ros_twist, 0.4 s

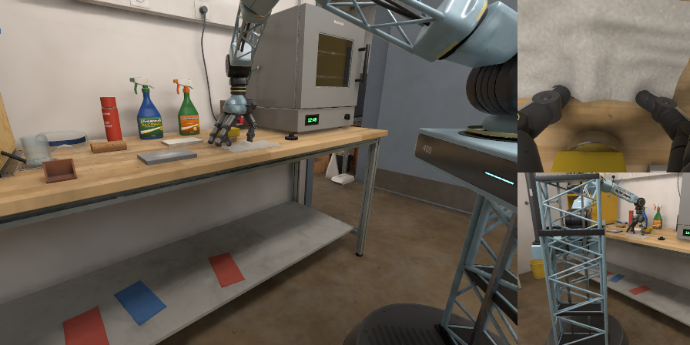R 687 -451 874, 0 0 -100, 71 70 0, 79, tips 0 -52 176, 30 115 165, 0 50 177, -30 113 166. Camera 494 541 1053, 11 -95 -30, -99 -11 0

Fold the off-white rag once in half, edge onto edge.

twist: {linear: {x: 0.001, y: -0.001, z: 0.002}, angular: {x: 0.00, y: 0.00, z: 0.00}}
gripper: {position: 0.134}
thumb: {thumb_x: 0.000, thumb_y: -0.092, thumb_z: 0.005}
index: {index_x: 0.000, index_y: 0.021, index_z: -0.016}
middle: {middle_x: 0.000, middle_y: 0.081, middle_z: 0.007}
ring: {ring_x: 0.000, ring_y: 0.024, ring_z: -0.020}
